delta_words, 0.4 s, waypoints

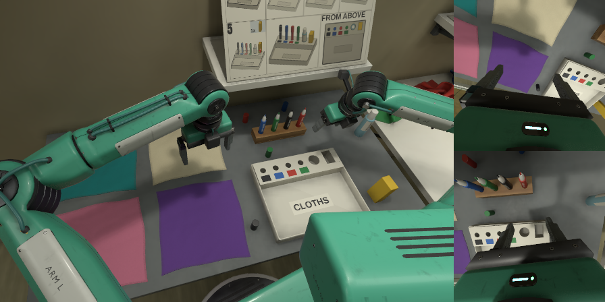R 357 638 553, -9 96 27, 93 -1 36, 69. L -17 593 402, 0 100 0, 90 0 43, 110. Base. Camera 1601, 5 82 57, 100 -6 0

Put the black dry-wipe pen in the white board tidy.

R left 48 down 24 away 37 tipaway 13 cw 3 tipleft 5 close 24 L right 0 tipaway 0
